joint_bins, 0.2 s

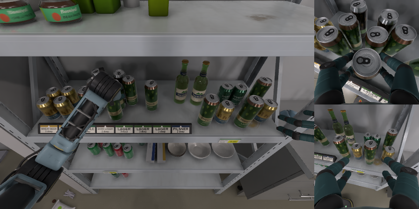R joints -8 22 57 137 68 -95 69, 396 -426 221, 83 18 -53, 20 -98 -1, 76, tips 19 -46 131, 19 46 131, -19 46 131, -19 -46 131. L joints 39 22 -33 109 4 -103 142, 586 203 156, 64 27 -72, 39 -92 0, 52, tips 19 34 130, 19 -34 131, -19 -36 131, -19 35 131. Torso joints 934. Base. Head 0 45. Camera 136 -1 557, 70 0 -71, 0 -100 0

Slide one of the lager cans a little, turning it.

128 128 128 128 128 128 128 174 128 128 128 128 128 128 128 128 128 128 128 128 119 140 138 140 146 141 109 85 128 128 128 128 128 128 128 128 128 128 128 128 128 128 128 128 128 128
